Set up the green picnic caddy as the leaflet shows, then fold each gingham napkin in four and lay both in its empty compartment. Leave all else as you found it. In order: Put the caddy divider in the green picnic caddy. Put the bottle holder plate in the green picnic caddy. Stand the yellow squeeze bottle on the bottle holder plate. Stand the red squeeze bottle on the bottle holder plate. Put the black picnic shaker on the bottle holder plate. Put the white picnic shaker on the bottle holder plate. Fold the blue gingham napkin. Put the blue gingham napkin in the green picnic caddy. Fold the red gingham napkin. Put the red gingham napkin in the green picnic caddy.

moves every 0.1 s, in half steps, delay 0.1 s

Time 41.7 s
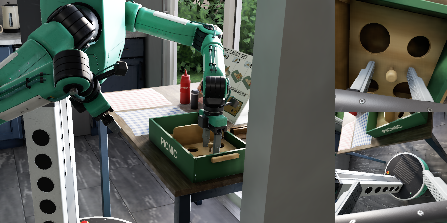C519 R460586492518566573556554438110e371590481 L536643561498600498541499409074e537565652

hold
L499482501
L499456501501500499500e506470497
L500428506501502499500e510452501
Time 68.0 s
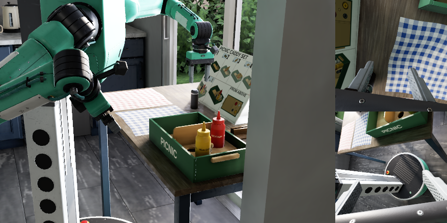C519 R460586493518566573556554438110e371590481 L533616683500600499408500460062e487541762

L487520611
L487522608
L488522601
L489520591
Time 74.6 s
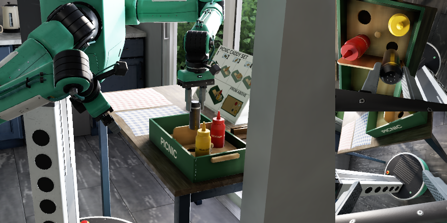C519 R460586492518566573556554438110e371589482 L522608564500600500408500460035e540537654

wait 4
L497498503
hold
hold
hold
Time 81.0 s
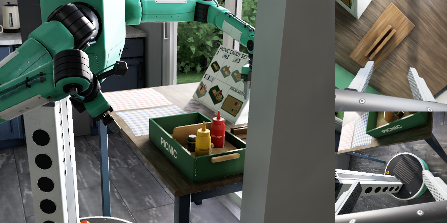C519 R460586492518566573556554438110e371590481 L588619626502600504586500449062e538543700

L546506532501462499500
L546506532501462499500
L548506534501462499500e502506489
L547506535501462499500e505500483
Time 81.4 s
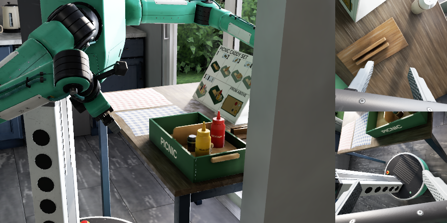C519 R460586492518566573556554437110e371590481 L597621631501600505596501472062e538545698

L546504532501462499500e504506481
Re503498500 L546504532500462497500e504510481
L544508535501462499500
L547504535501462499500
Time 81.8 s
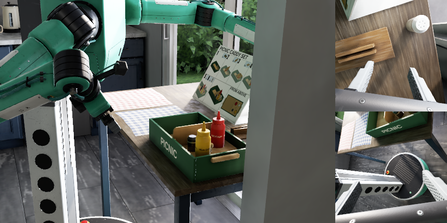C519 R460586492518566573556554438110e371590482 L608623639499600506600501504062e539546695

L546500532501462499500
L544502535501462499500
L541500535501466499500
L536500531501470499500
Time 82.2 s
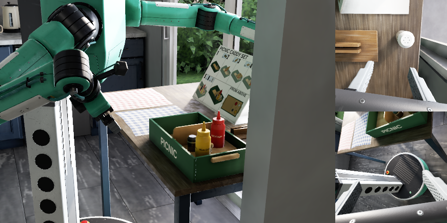C519 R460586492518566573556554438110e371590481 L618623646497600506595501530062e540549689

L529500524501476499500
L518498516501482499500
L507498510
hold
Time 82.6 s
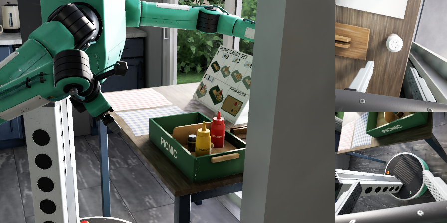C519 R460586492518566573556554438110e371590481 L622623649497600506592500540062e540550685

hold
hold
Le501492493
Le504480487
Le502468483
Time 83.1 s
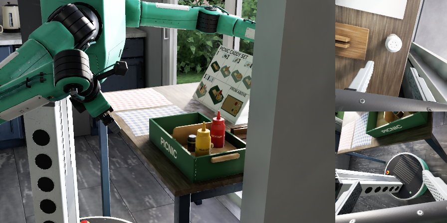C519 R460586492518566573556554438110e371590481 L622624649497600507592500540062e541548684

Le502472483
L499496504e502472480
Le504476479
Le502472477
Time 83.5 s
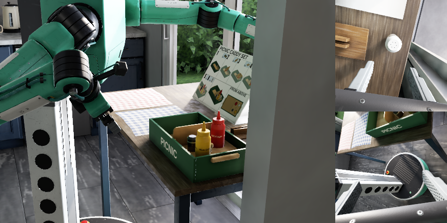C519 R460586492518566573556554438110e371590481 L622624649497600507592500540062e541541681

Le501476476
Re504500496 Le502474469
Le501464455
L500492503
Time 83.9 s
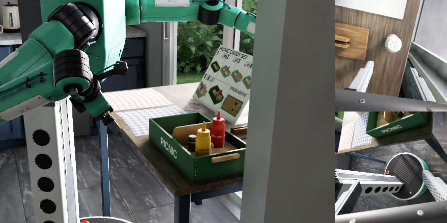C519 R460586493518566573556554438110e371590482 L622624649497600507592500540062e541536676

hold
hold
hold
hold
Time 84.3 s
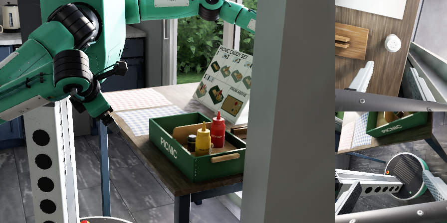C519 R460586493518566573556554438110e371590482 L622623649497600507592500540062e541535675

L488518522
L479540538e496522548
Re503500497 L479558543e498540552
Re503500497 L484564535499498499500e497552538
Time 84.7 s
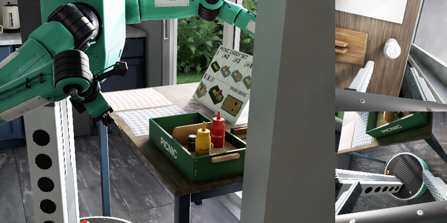C519 R460586492518566573556554438110e371590481 L619631655497600507592500540062e541539683

L489556520e498552520
L495540506e499546504
L496520502e499530501
Le500514500
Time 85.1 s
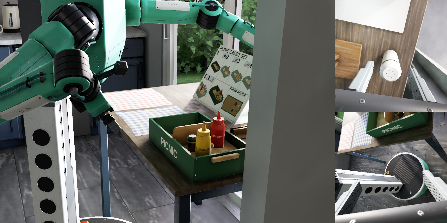C519 R460586492518566573556554438110e371590482 L618640657497600506591500540062e540547686

L497500503
hold
L499500501500500500460
L497498500500500500460
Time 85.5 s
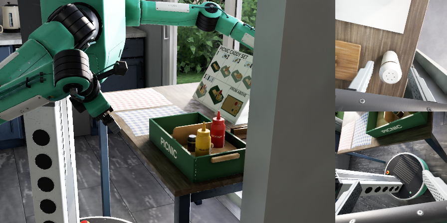C519 R460586492518566573556554438110e371590481 L618640657498600506591500541062e540548686

L497498500500500500460
L497498503500500500463
L497494503500502500500
L496476499500504500500
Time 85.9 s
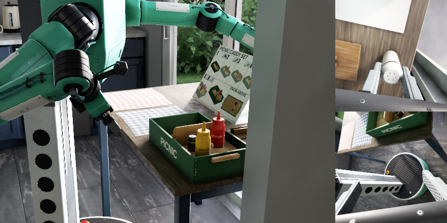C519 R460586492518566573556554438110e371590481 L618640657497600506591500540035e540547686

L494456492500510500500e499484513
L487452479500520500500e498476514
L482462467499530501500e500480503
L480472460499536501500e500480494
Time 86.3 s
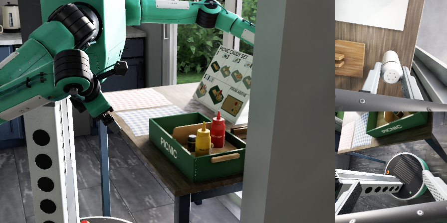C519 R460586493518566573556554438110e371590482 L616633654498600507595500530035e540542689

L480474457500538500500e501480493
L479476458500538500500e501478490
L479476458499538501500
L479476458499538501500
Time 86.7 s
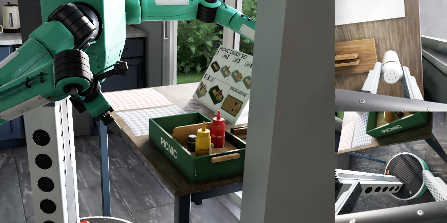C519 R460586492518566573556554438110e371590482 L612628644500600507600500502035e540537688

L477478457500538500500
L479478458500536500500
L477476457499536501500
L476478458499538501500
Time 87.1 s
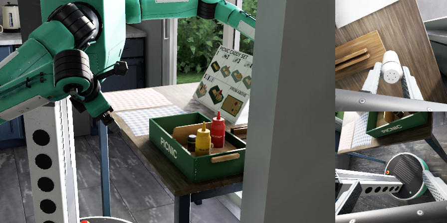C519 R460586492518566573556554438110e371590482 L608623635502600507597500475035e540534687

L477480457500538500500e499484483
L477480457500538500500
L476478456500538500500
L476480458499536501500
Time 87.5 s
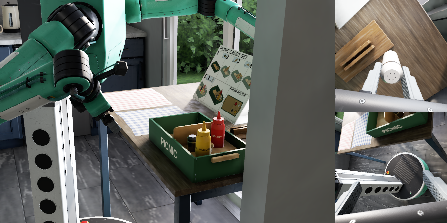C519 R460586492518566573556554438110e371590481 L603619625504600506586500448035e540531684

L476480458499536501500
L476482456500538500500
L476480456499538499500e501486479
L474480457500538500500
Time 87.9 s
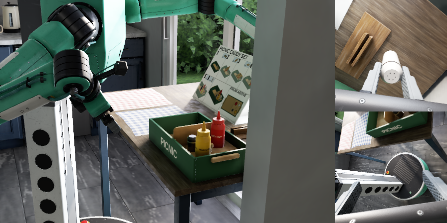C519 R460586493518566573556554438110e371590482 L598616615505600505568500427035e540529681

L474480457499536501500
L473484456499538501500
L474484457500538500500
L473482458500536500500
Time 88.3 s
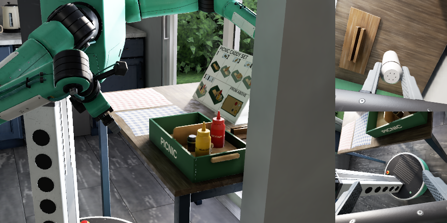C519 R460586492518566573556554438110e371590482 L593612606506600503545500411035e540527677

L472482457500536500500e499492475
L472484457500538500500e499494475
L472484457499538501500e499494475
L472484457499538501500
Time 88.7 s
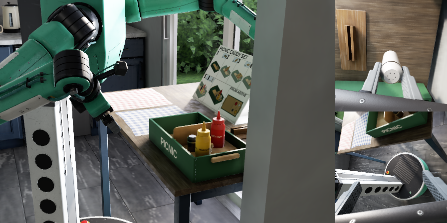C519 R460586492518566573556554438110e371590481 L587609595507600501515500401035e540526672

L470486459499536499500
L469488457499538499500
L469486457500538500500
L469488457500538500500
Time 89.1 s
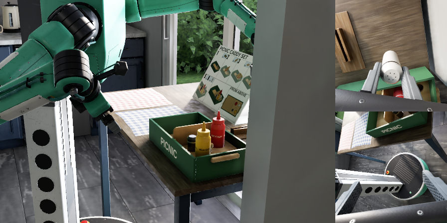C519 R460586492518566573556554438110e371590481 L581607586507600499491500400035e540525667

L469490460500536500500
L466490460499536501500e498500473
L465490462499538501500e498498470
L463492460500538500500
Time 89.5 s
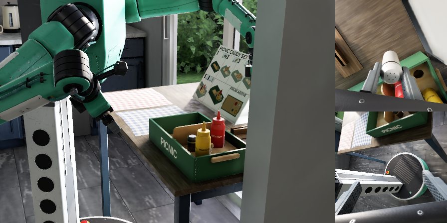C519 R460586492518566573556554438110e371590481 L575605577506600497464500407035e540525662

L462494462500538500500
L462496462500538500500
L462496465500536500500
L459498465499536501500
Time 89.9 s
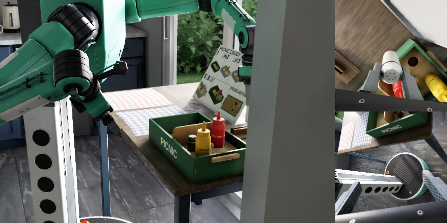C519 R460586492518566573556554438110e371590481 L566604568505600496437500422035e539526657

L456502468499538501500e496504475
L455506472500538500500
L455508475499538499500
L457510479500536500500
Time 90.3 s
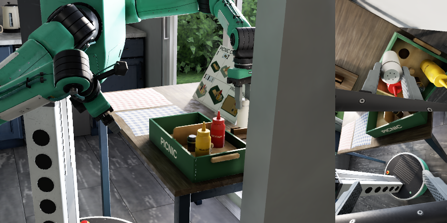C519 R460586492518566573556554438110e371590481 L558605561504600495420500440035e539527653

L461512486500530500500
L467510491499524501500
L477506495499516501500
L487502499500508500500
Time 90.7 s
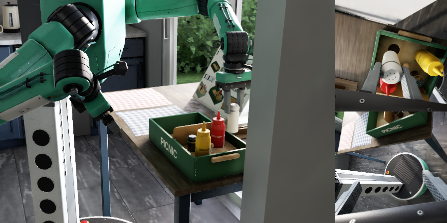C519 R460586492518566573556554438110e371590481 L551608558502600493409500459035e539530651

hold
hold
hold
L497522500497500500500e500510494
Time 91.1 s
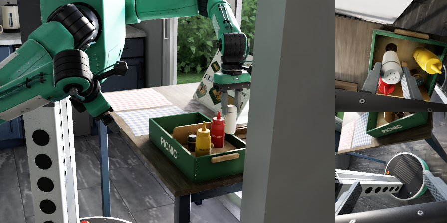C519 R460586492518566573556554438110e371590481 L550609558503600494408500460035e538530651

L494546497494500500500
L494560497
L497560500
L497550503
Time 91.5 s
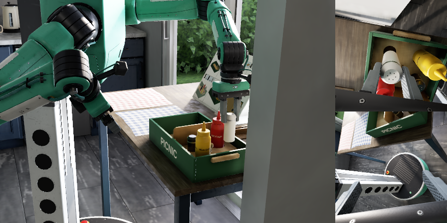C519 R460586492518566573556554438110e371590481 L550619557502600491408499460035e539536650

L497536503
L499524501
L499522501e498514490
L497528503e498514490
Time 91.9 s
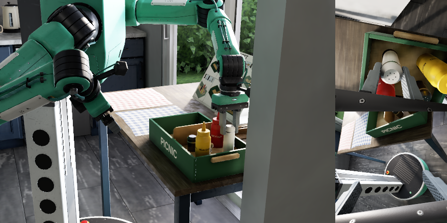C519 R460586492518566573556554438110e371590481 L550627557502600491408499460035e539541649

L497534503e498520487
L497536503
L499534501
L499526501
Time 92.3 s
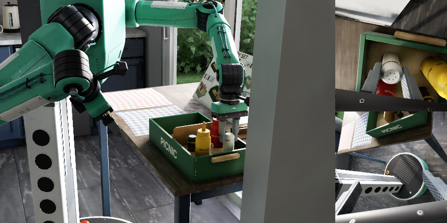C519 R460586492518566573556554438110e371591481 L550635557502600491408499460035e538545647

L497520503
L497510503
hold
hold
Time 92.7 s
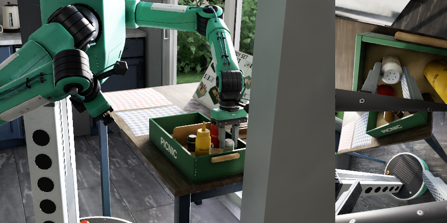C519 R460586492518566573556554438110e371591481 L550638557503600491408499460035e538547647

L499502501500500500521
hold
L497500503
hold
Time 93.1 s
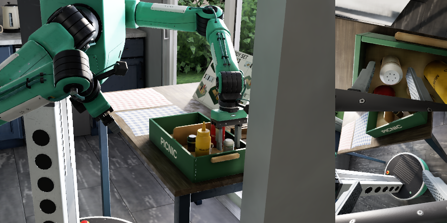C519 R460586492518566573556554438110e371591481 L550639557502600491408499460056e538547647

L499492501
L499472501
L499446504501500499500e502464504
L493424510e503450508
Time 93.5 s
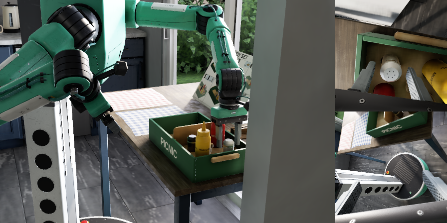C519 R460586492517566573556554438110e371590481 L550631557503600492408500460056e538544648

L485410516503500500500e502438515
L474408525504500501500
L466410531506500503500
L458414540507500504500
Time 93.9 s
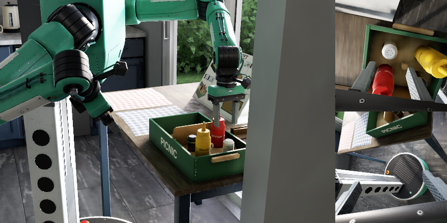C519 R460586492518566573556554438110e371590481 L545614562503600494408500460056e539531653

L455420548507500504500e498446534
L456430547506500503500e496446534
L462440544506500503500
L471456534
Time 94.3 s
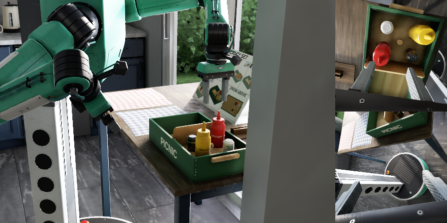C519 R460586493518566573556554438110e371590481 L536600571501600499408500460056e538519661

L481468523503500503500
L489484515
hold
hold
